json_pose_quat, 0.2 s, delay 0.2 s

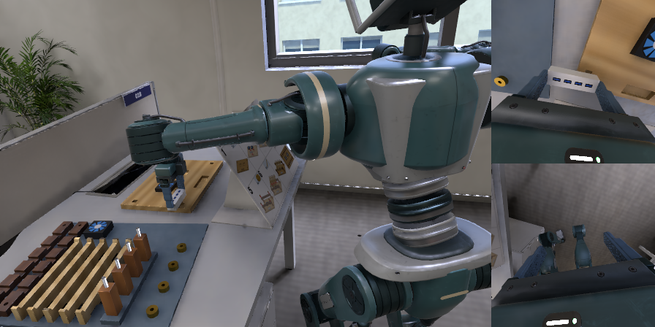R 327 -133 209, 0 0 -100, 0 -100 0, 110. L 356 528 73, 0 0 -100, 92 -39 0, 89. Base. Camera -609 477 605, 89 -16 -43, -22 -97 -9
{"right": {"position": [0.327, -0.133, 0.209], "rotation": [0.000, 1.000, 0.000, 0.000], "gripper": 0.110}, "left": {"position": [0.356, 0.528, 0.073], "rotation": [0.002, -0.833, -0.553, 0.001], "gripper": 0.089}, "base": [0.000, 0.000, 0.000]}

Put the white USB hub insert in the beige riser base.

{"left": {"position": [0.455, 0.475, 0.068], "rotation": [0.000, -0.844, -0.536, 0.000], "gripper": 0.079}}
